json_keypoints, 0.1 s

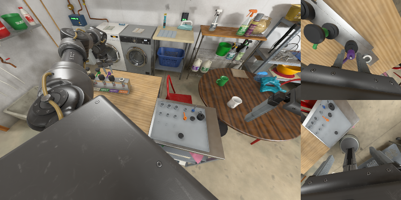R 367 -123 1359, 0 0 -100, 0 -100 0, 110. L 395 777 1055, 0 0 -100, 87 -49 0, 36. Base. Head 42 53. Camera 106 50 1591, 45 40 -80, 66 -75 0
{"right": {"points": [367.1, -123.1, 1478.7, 367.1, -58.1, 1358.7, 366.9, -188.1, 1358.8]}, "left": {"points": [395.0, 777.1, 1174.9, 419.7, 763.7, 1055.0, 371.2, 790.8, 1054.8]}, "base": [0.0, 0.0, 0.000], "head": [0.726, 0.924]}

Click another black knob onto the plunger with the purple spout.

{"right": {"points": [367.2, -123.0, 1478.7, 367.2, -58.1, 1358.7, 367.0, -188.1, 1358.7]}, "left": {"points": [395.9, 776.6, 1189.0, 420.6, 763.2, 1069.1, 372.0, 790.3, 1069.0]}}
